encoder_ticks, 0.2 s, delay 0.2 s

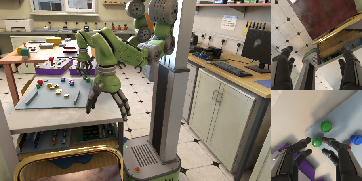R joints 7 -21 54 83 114 154 66, 431 -242 54, 0 0 -100, 75 66 0, 28, tips 19 -22 147, 18 21 147, -18 22 147, -18 -22 146. L joints 38 -13 82 44 117 151 -139, 417 463 138, 0 0 -100, 79 -62 0, 126, tips 18 74 147, 18 -74 147, -18 -74 147, -18 74 147. Torso joints 751. Base. Camera 536 1050 494, -33 -85 -41, -94 34 3
2132,1808,2660,2987,3351,3804,2794,28,19,-22,147,18,21,147,-18,22,147,-18,-22,146,2484,1905,2986,2550,3382,3769,464,126,18,74,147,18,-74,147,-18,-74,147,-18,74,147,751,0,0,2048

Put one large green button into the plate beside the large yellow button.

2133,1817,2615,2988,3424,3715,2867,24,19,-18,147,18,18,147,-18,19,147,-18,-20,146,2484,1905,2986,2551,3382,3768,465,126,18,74,147,18,-74,147,-18,-74,147,-18,74,147,751,0,0,2048
